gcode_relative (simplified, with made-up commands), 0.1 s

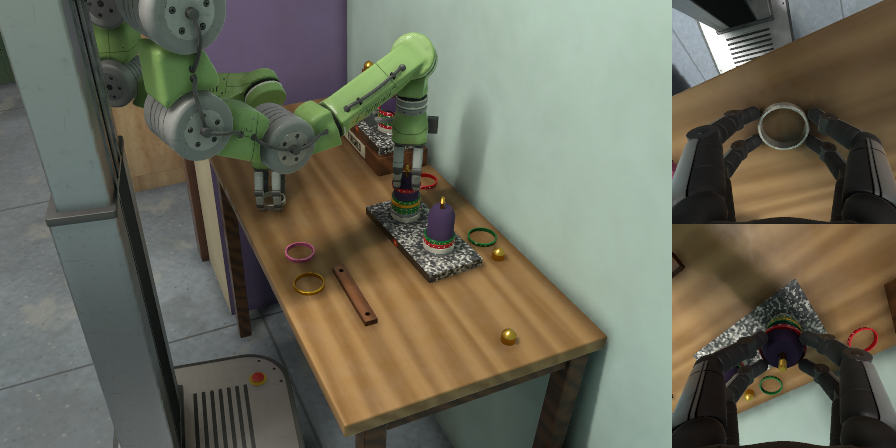R 488 -9 915, -1 0 -100, 35 94 -1, 35, tips 19 -25 146, 18 26 146, -18 25 146, -18 -28 146. L 223 137 815, 0 0 -100, 24 97 0, 53, tips 19 34 147, 18 -35 146, -18 -35 146, -18 35 146. Base. Camera 108 -1111 1617, 17 80 -58, 98 -22 -2

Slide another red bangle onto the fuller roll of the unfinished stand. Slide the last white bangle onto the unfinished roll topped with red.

T1 G91 G1 X-0.1 Y-0.3 Z-5.2 A0.0 B0.0 C0.0 S19.7
T2 G91 G1 X0.0 Y0.0 Z0.0 A0.0 B0.0 C0.0 S30.5
T2 M100 (thumb) 0.0 -2.1 0.0
T2 M100 (index) 0.0 1.9 0.0
T2 M100 (middle) 0.0 1.9 0.0
T2 M100 (ring) 0.0 -1.9 0.0
